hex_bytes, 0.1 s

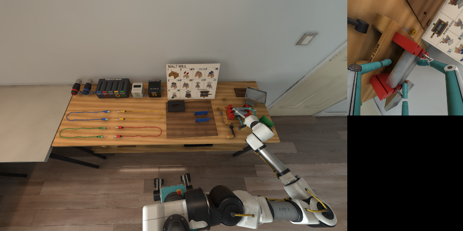R 496 863 494, 0 59 81, -4 -81 59, 76, tips 0 -48 200, 37 21 199, -38 22 199. Base. Camera 979, -1 88 47, 100 1 0

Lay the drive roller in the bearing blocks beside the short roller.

8008008008008008009A38008167FE7B47DF8068117FB7FF800800800
